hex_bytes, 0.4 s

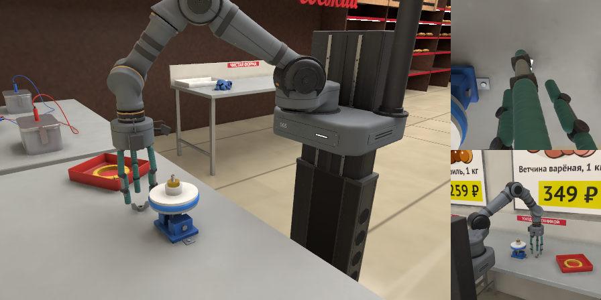R -225 392 743, 1 100 0, -99 1 14, 56. Base. Camera 444, 0 34 94, 100 -1 0

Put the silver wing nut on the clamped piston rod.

8057F9878804800818B7D800800800
